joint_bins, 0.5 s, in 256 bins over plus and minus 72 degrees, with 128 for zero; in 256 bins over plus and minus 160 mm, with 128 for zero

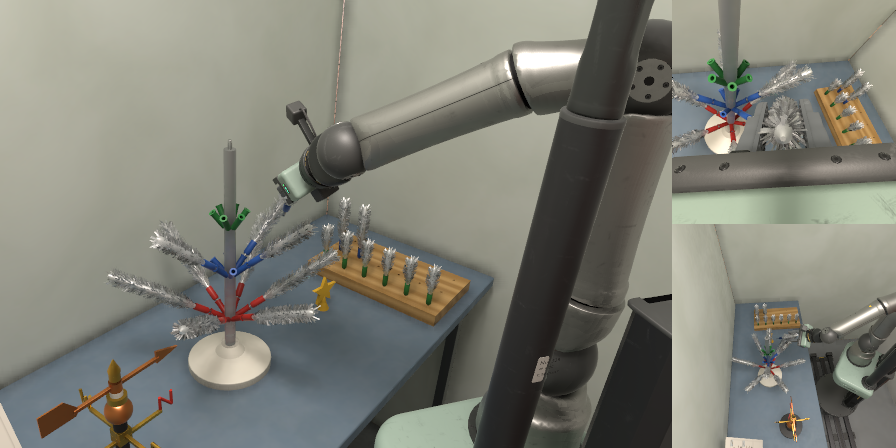R joints -23 -7 25 129 -71 34 73, 429 259 403, 83 7 -56, 31 -88 36, 31. Torso joints 547. Base. Camera -441 520 787, 83 -33 -45, -33 -94 8

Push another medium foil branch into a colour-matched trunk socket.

115 144 149 132 106 154 168 63 128 128 128 128
